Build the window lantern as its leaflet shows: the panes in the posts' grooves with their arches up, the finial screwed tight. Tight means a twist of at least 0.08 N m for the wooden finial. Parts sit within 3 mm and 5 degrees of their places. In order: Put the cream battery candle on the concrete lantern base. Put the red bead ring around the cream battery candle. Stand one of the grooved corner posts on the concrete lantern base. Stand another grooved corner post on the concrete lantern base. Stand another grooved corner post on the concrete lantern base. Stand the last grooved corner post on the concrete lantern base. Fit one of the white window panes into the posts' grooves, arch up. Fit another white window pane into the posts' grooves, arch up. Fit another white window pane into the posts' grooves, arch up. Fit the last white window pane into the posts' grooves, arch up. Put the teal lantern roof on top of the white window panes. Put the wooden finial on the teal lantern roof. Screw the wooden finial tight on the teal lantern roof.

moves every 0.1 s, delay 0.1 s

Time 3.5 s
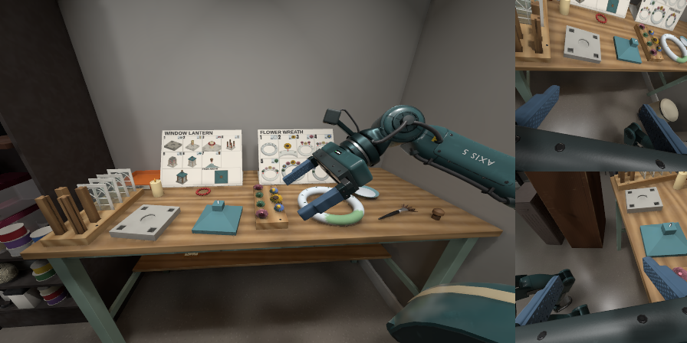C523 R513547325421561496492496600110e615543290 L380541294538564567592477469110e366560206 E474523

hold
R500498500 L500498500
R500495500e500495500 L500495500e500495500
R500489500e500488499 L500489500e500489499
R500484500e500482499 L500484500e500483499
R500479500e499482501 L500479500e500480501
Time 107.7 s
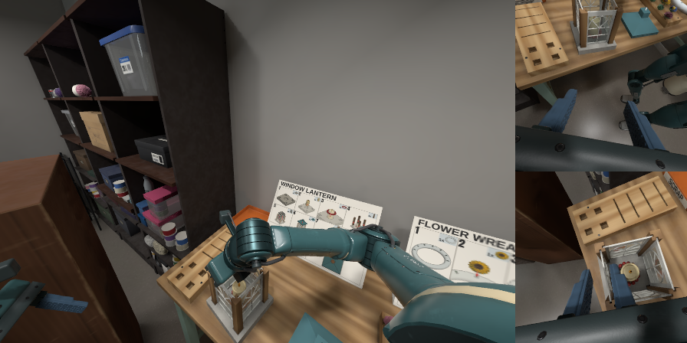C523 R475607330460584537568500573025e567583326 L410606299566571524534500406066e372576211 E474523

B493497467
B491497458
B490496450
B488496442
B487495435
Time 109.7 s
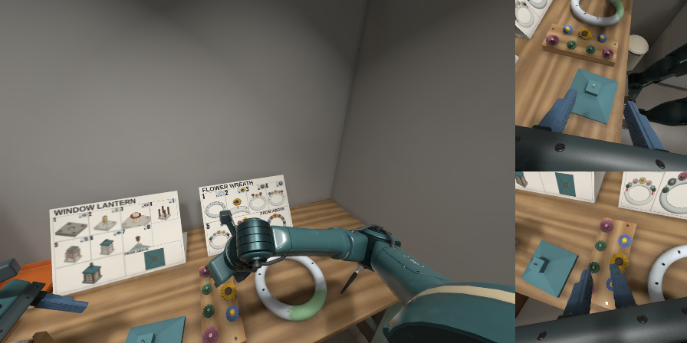C523 R479603328460583538568500573025e570580325 L414602298566571524534500406066e375573210 E474523

B494498469
B496498479
B498499489
hold
hold
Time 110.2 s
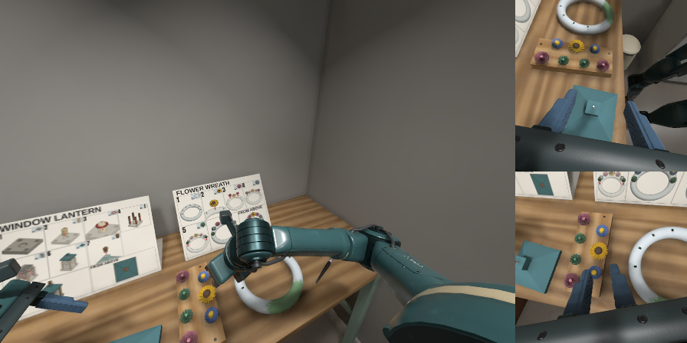C523 R475602328460583538568500573025e567579325 L410601298566571524534500406066e371572210 E474523

hold
hold
hold
E509505
E532519
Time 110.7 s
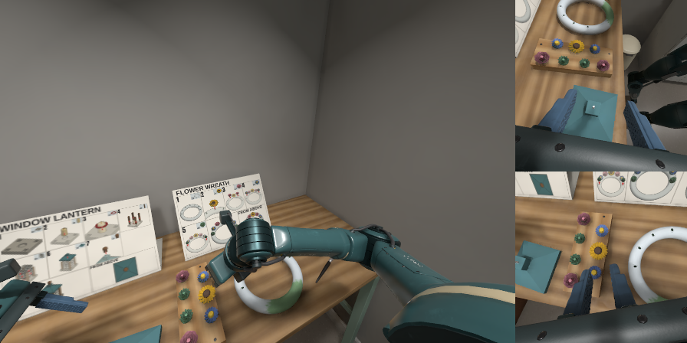C523 R474602328460583538568500573025e566579325 L409601298566571524534500406066e371572210 E474523

E562538
E585552
E588554
E568541
hold
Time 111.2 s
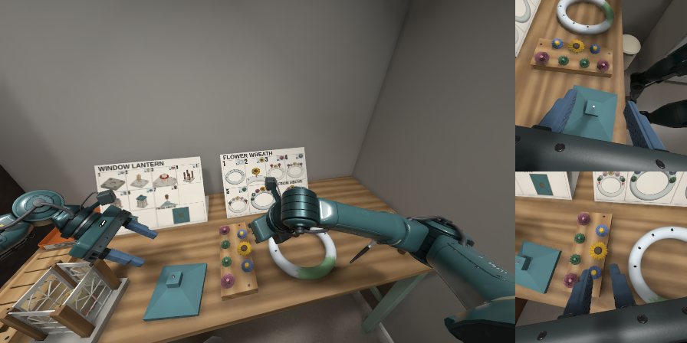C531 R503600329470583546584500555025e592576304 L433599315570571508510500401066e374569240 E491533

hold
hold
hold
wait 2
L500501500
L501505500500500501500
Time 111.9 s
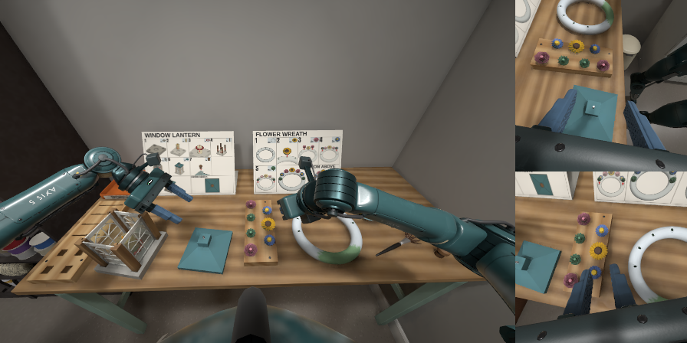C538 R520602332479583551592500539025e603578290 L449601331570571495492500400066e377571266 E499538

L501510500500500502500
L502520500500500503500
L503530500500501504500
L505539500500501506500
L505543501501501507500
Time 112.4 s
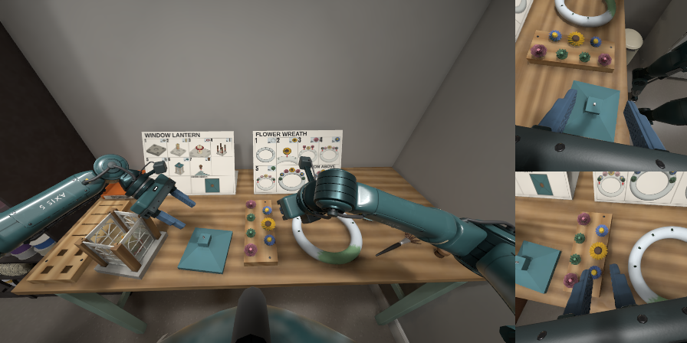C538 R520602332479583551592500539025e603578290 L449609331567574494492500400066e378574267 E499538

L504542500501500507500
L504536500501500506500
L502525500500500504500
L501515500500500502500
L500507501
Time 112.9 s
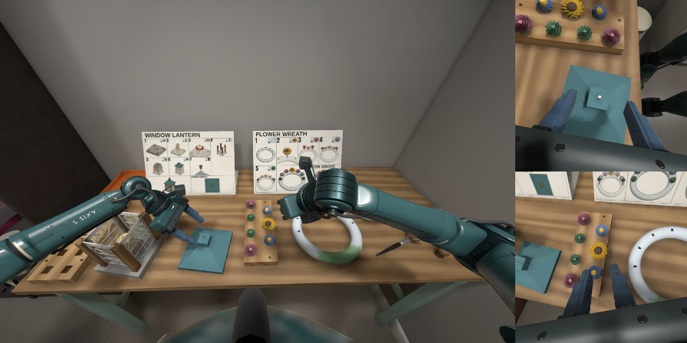C538 R520602332479584551592500539025e603578290 L452628331559580494490500400066e382579269 E499538

L501502500500500501500
L500500500
hold
hold
hold
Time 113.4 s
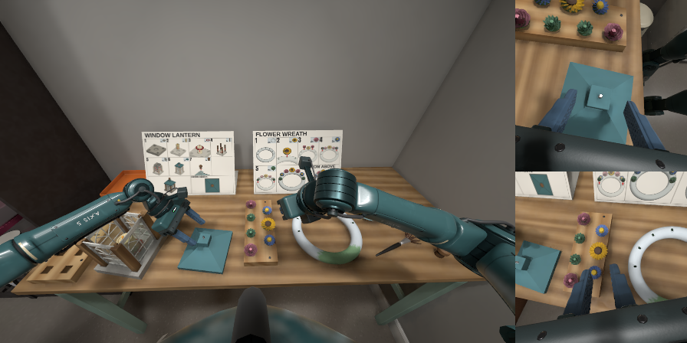C538 R520602332479583551592500539025e603578290 L452630331558581494491500400066e383580269 E499538

hold
L500499500
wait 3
L502506500
L505512500501500500493
L507519499
L508523499500500500492
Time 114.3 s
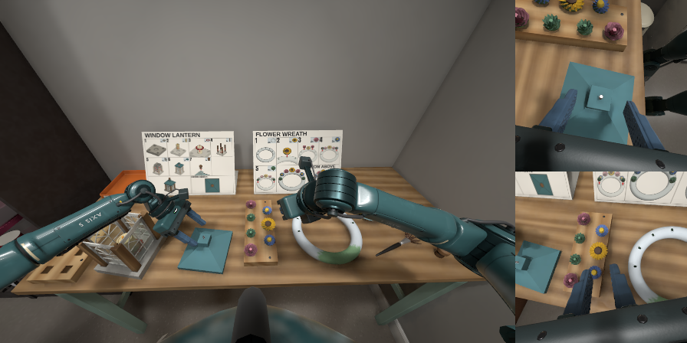C538 R520602332479583551592500539025e603578290 L452632331558581495491500400060e383581269 E499538

L508521499
L507515499
L503508499
L501503500
hold
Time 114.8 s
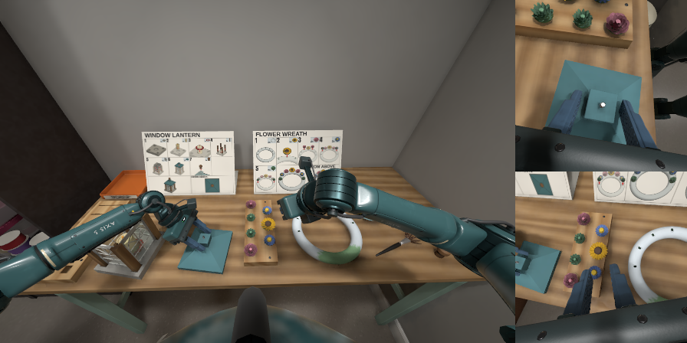C538 R520602332479583551592500539025e603578290 L456641330558581494490500400052e386585269 E499538

L500500500500500500472
hold
hold
hold
hold
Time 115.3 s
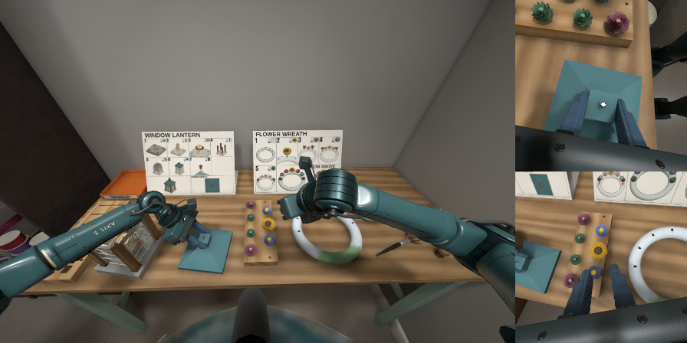C538 R520602332479583551592500539025e603578290 L456641330558581494490500400036e386585269 E499538

hold
L500499500
L500494500
L500488500
L500477501
L500471500
L499474500
